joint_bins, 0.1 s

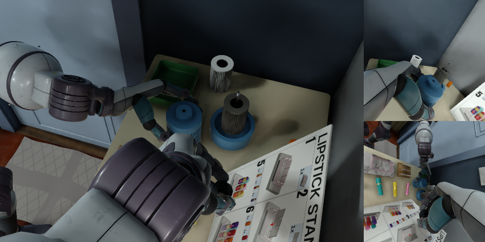R joints 97 70 -94 116 93 -43 -76, 651 -261 257, 61 -5 -79, -20 96 -22, 20, tips 21 38 153, 34 78 154, 9 79 154. L joints 16 17 -40 112 -36 -59 126, 631 1 56, 67 -52 -52, -62 -79 -1, 77, tips 22 -9 153, 34 -106 155, 10 -107 155. Torso joints 540. Base. Camera 565 -497 785, 8 57 -82, 99 -13 0

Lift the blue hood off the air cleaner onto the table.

128 128 128 128 128 128 128 11 128 128 128 128 128 128 128 128 128 128 127 128 128 127 127 128 173 128 130 128 128 126 128 128 126 128 128 128 128 128
